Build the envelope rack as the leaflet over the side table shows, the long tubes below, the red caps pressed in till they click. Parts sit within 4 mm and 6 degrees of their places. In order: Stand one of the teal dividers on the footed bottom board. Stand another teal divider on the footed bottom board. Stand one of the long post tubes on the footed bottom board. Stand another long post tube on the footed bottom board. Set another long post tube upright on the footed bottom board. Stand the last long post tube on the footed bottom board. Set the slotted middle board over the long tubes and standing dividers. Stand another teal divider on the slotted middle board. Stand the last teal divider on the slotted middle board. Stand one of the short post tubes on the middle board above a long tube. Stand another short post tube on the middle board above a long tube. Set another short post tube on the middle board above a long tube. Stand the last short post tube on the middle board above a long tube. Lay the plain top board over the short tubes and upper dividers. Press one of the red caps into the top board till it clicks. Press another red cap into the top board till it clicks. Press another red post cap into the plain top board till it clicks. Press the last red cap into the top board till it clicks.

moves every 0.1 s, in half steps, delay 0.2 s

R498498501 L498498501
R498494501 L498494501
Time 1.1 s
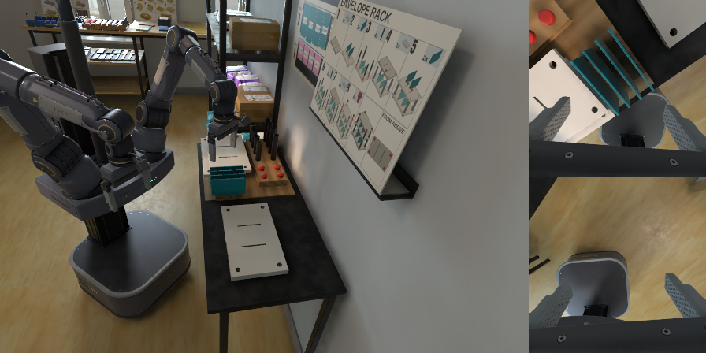C536 R416651418500600500449500414110e342567430 L475649485500600500449500414110e430570546

R498484501e502486499 L498484501e502486499
R499470503e502470499 L499470503e502470499
R499458503e502458499 L499458503e500458500
R498450501e500456500 L499450503e500456500
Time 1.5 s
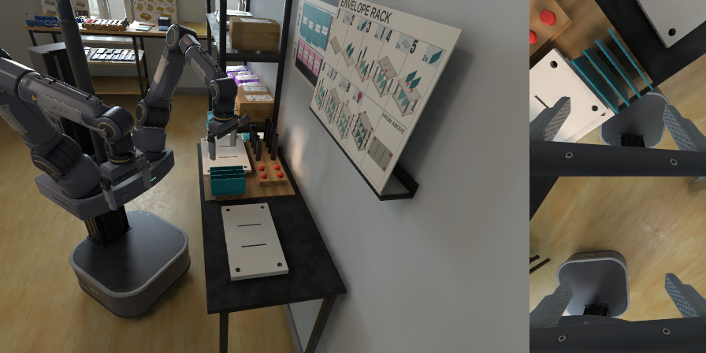C536 R416648418500600500449500414110e342564430 L475645485500600500449500414110e430567546

R498444501e498456501 L498444501e500454500
R499452503e500458500 L498452501e499458498
R501458502e502458499 L498458501e501460497
R500460500e502458499 L500460500e502458499
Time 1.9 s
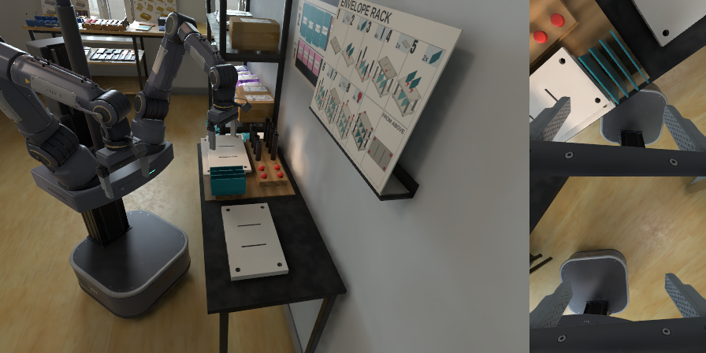C536 R416637419500600500449500414110e342555431 L475635485500600500449500414110e429557546

R498456501e500458500 L498456501e502458499
R498456501e500458500 L498456501e500458500
R499458503e502458499 L499458503e500458500
R498458501e502458499 L499458503e501458497
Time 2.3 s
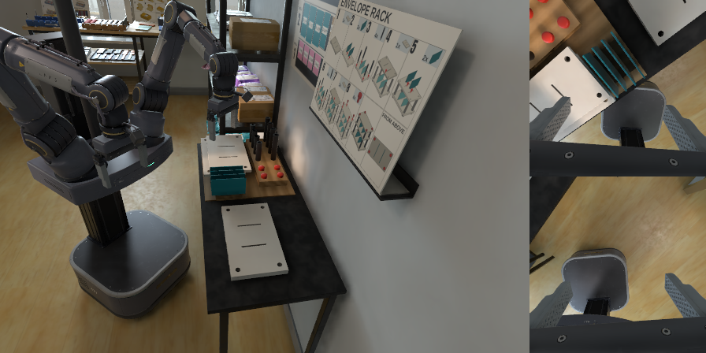C536 R416628418500600500449500414110e342546431 L475626485500600500449500414110e429548546

R498456501e502458499 L498456501e501458497
R498464501e502460499 L498462501e501460497
R499474503e506464498 L498474501e503464497
Re504478499
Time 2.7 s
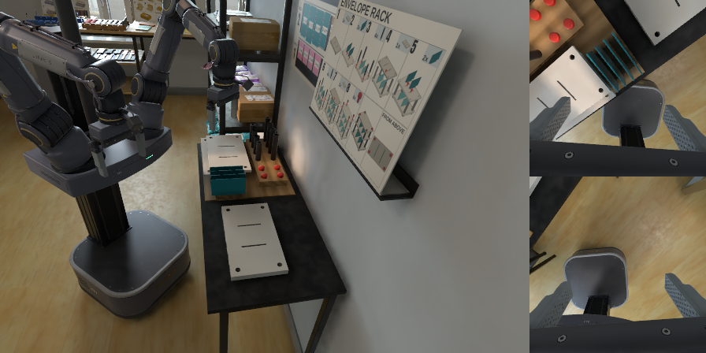C536 R416619418500600500449500414110e342537430 L475617485500600500449500414110e429539546

hold
hold
hold
hold
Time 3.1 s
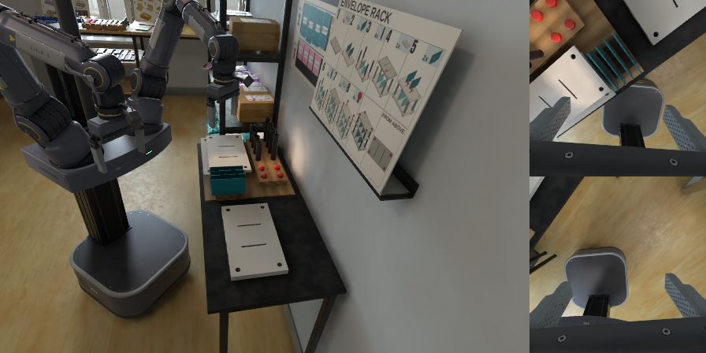C536 R416618418500600500449500414110e343534430 L475616485500600500449500414110e430537546

hold
R498498501 B503496505
B509489514
B515481524
B521474534
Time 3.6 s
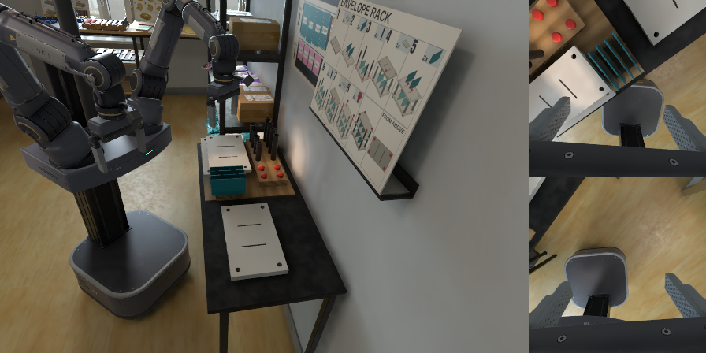C536 R417618418500600500450500414110e343534430 L475616485500600500450500414110e429537546

B527469542
B533463550
B536458556
B541453564
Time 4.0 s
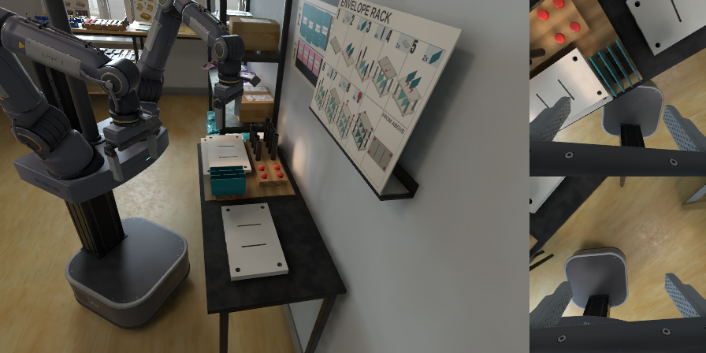C536 R429618410500600500459500409110e353534416 L480616483500600500459500409110e428537539

B544450568
B546448570
B547448572
B545450569
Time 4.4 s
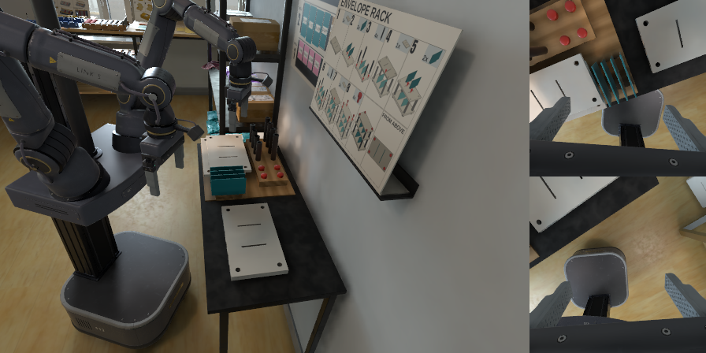C536 R453618400500600500478500403110e376534392 L489616481500600500478500403110e428537527

B545450569
B543451566
B539456560
B536459556
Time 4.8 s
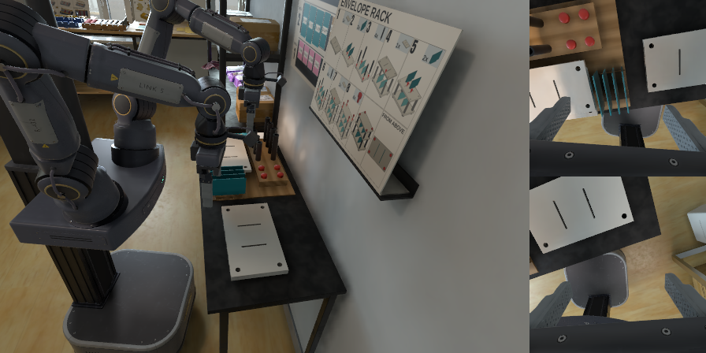C536 R484618394500600500500500400110e415534366 L501616481500600500500500400110e430537510

B531464548
B524471539
B519477531
B513484521
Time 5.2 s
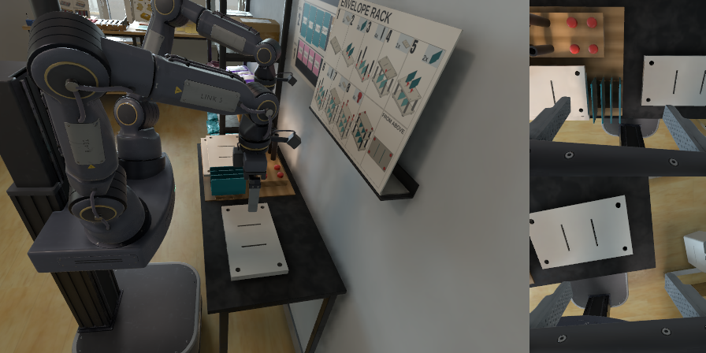C536 R505618394500600500515500401110e440534356 L508616482500600500515500401110e434537501

B507491511
hold
hold
hold
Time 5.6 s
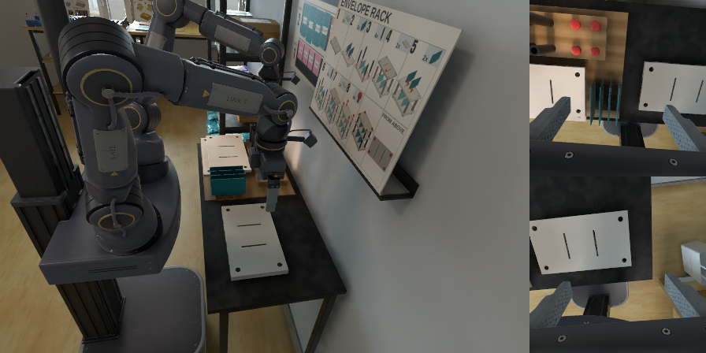C536 R510618394500600500519500402110e447534354 L510616483500600500519500402110e435537499

hold
R499500496 L497502499500500500460
R491502484500502500500 L484514503500500500460
R481506466500504500500 L469530508500500500460
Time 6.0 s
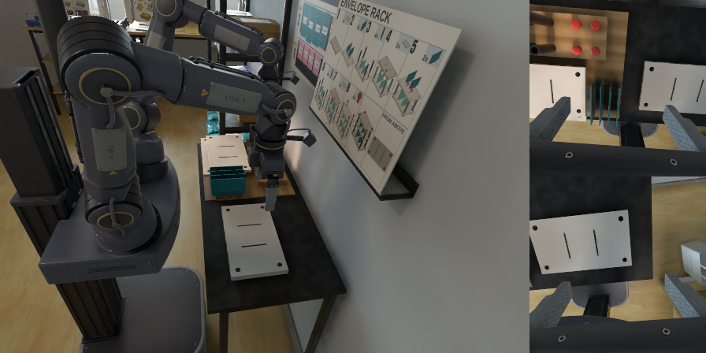C536 R510618394500600500519500402110e447534355 L509616483500600500519500402110e435537499

R470512445500508500500 L454550513
R461518424500510500500 L440568515500498500460
R457520413500512500500 L430576516500498500460
R457520411500512500500 L428578517500500500460
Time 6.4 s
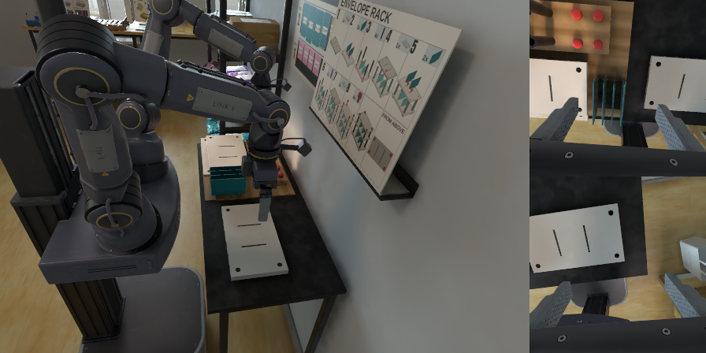C536 R505620385500600500515500401110e442534352 L502625485500600500519500402085e432536500

R454522410500512500500 L426580518500500500460
R454522408500512500500 L426582518500500500466
R454522408498512501500 L428582519
R455522407498512501500 L428582519
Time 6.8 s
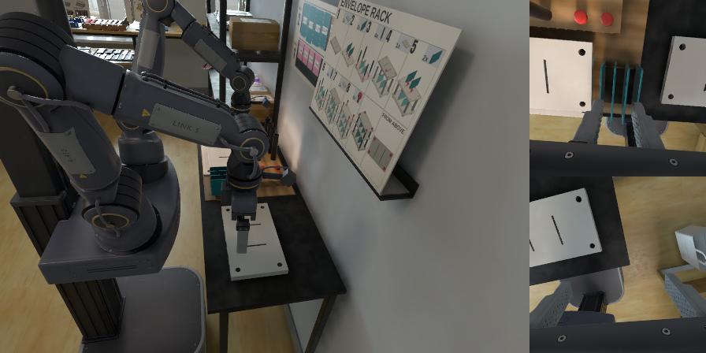C536 R495626364500600501505501400110e426534347 L485644489500600500520500402020e426535503

R456520409498512501500 L440574515
R454520410499512498500 L453566511
R454522408499512498500 L469554508
R457522411498512501500 L484538503
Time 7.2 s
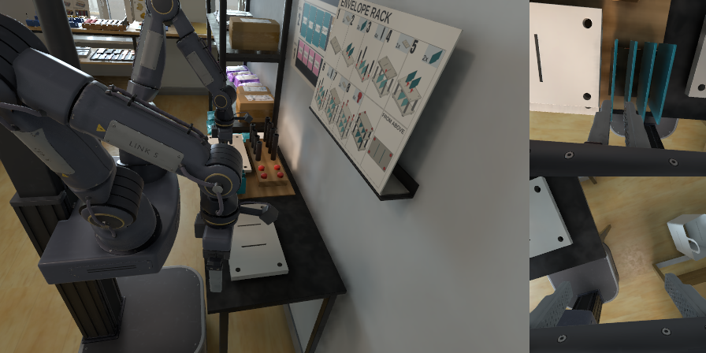C536 R485631344500600501496501400110e417534348 L472661493500600500520500402015e430537504

R462518420498512501500 L494520500
R465516431498510501500 L498506501
R476510451498506501500
R483506468500504500500
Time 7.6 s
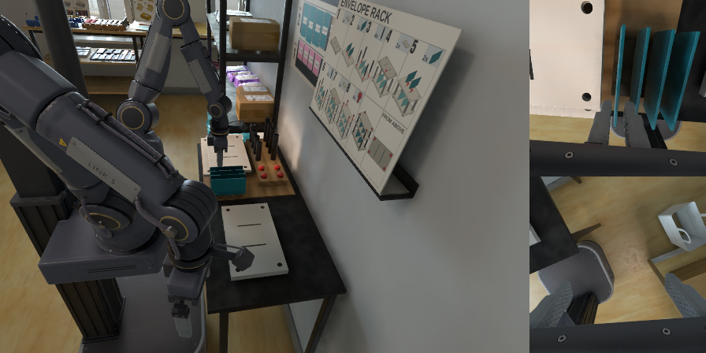C536 R478635329500600500489500401110e415534349 L470666493499600500520500402015e435539504

R491502484 L498498501500498500500
R496500495
hold
hold
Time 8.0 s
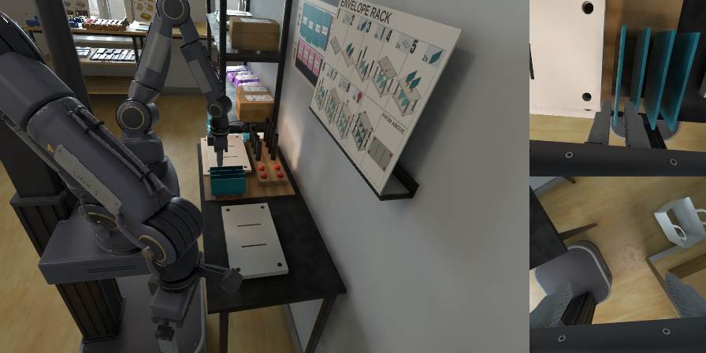C536 R475636322500600501486501401110e416534350 L470666493500600500521500402015e435538504

hold
hold
hold
R496498501
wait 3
L499514503
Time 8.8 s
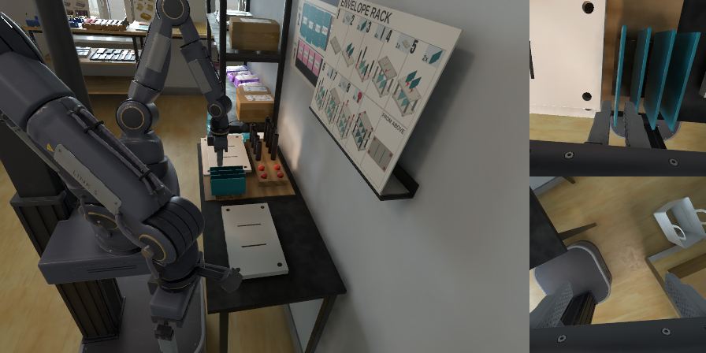C536 R475636323500600500486500401110e416534350 L470666493499600500521500402015e435538504

L501532502499500498500
L505548503
L507558502
L507560502
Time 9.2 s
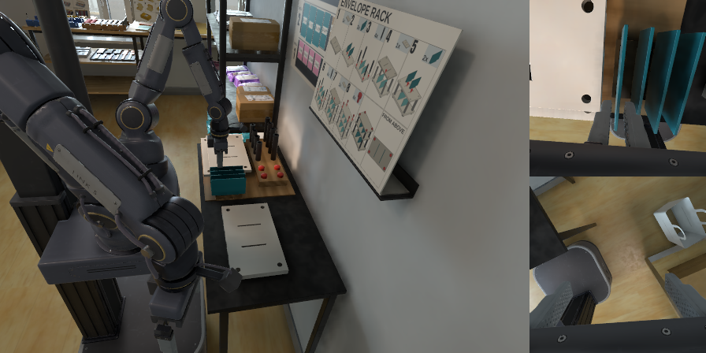C536 R475636323500600500486500401110e416534350 L471670493500600500521500402015e442541504

L507558502
L504544501
L503530501
hold
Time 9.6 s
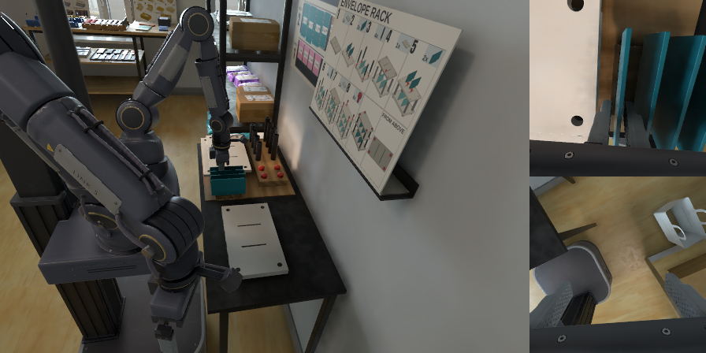C536 R475636323500600500486500401110e416534350 L472683494500600500521500402015e456549501

L498502501
hold
hold
L498500501502500499486
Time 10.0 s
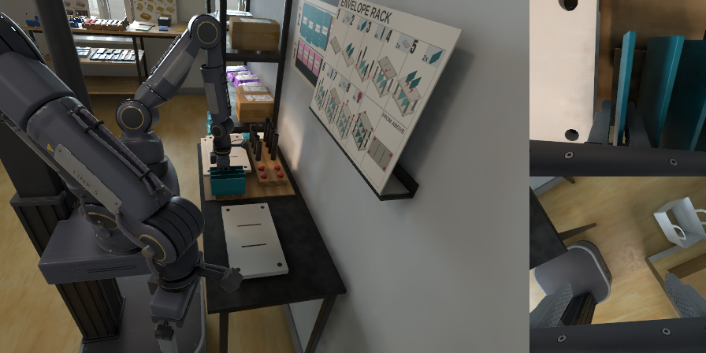C536 R475636323500600500486500401110e416534350 L473686494500600500521500402015e458550500

hold
hold
L498498501
hold
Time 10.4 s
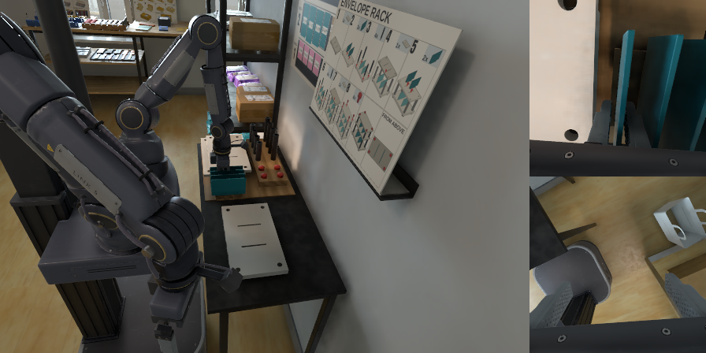C536 R475636322500600500486500401110e416534350 L473686494500600501521500402014e459550499

hold
L498488501
L498470501
L498446501
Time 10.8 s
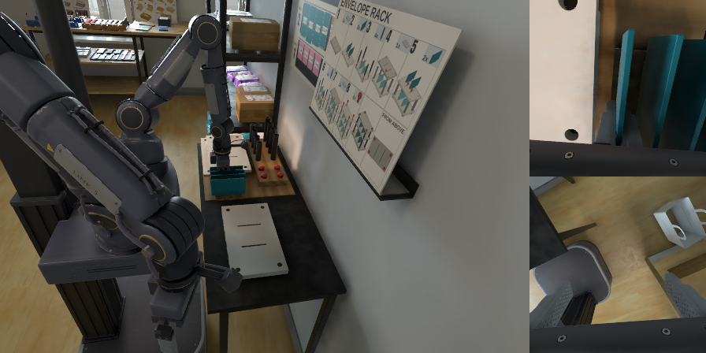C536 R475636323500600500486500401110e416534350 L473685494500600501521500402004e458550499

L497420499
L497410499
L498412501
L500430500
